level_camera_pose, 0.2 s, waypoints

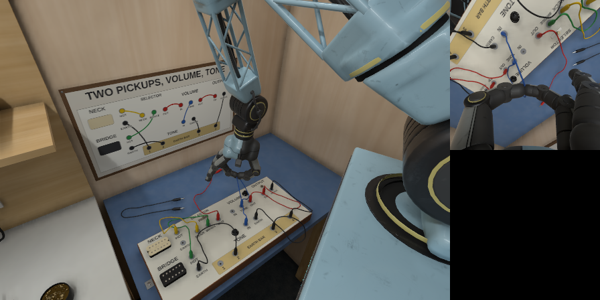R 51 564 619, -7 100 2, -97 -7 22, 0, tips 0 -12 158, 30 94 177, 0 6 160, -30 95 176. Base. Camera 724, 1 59 81, 100 -2 0
R513641405493600502403493522000t500500500i500500500m500500500r500500500 B500500500

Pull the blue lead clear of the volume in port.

R523640405493600503404493529000t500517488i500501500m500472478r500501500
